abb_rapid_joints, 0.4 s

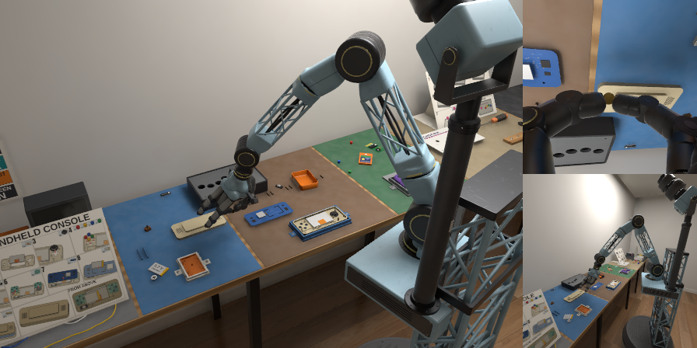R joints -18 26 12 116 -19 23 -39, 646 288 108, 27 9 -96, 12 98 13, 6, tips 0 -17 158, 30 112 167, 0 13 160, -30 112 167. Torso joints 487. Base. Camera -438 1036 1115, 65 -53 -55, -65 -76 -3
MoveAbsJ [-17.6,25.9,11.5,116.0,-18.9,23.1,-38.5], vmax, fine, tool0;
g_MoveTo 5.9;
Set_thumb [0.0,-16.6,158.0];
Set_index [30.3,111.7,167.1];
Set_middle [0.0,12.6,160.4];
Set_ring [-30.3,111.8,167.1];
Set_torso [487.2];
Set_base [0.0,0.0,0.0];

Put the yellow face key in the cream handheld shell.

MoveAbsJ [-13.5,23.4,15.5,119.5,-26.1,39.3,-65.5], vmax, fine, tool0;
g_MoveTo 0.0;
Set_thumb [0.0,-15.3,157.0];
Set_index [30.3,111.5,167.3];
Set_middle [0.0,9.2,158.7];
Set_ring [-30.3,111.5,167.3];
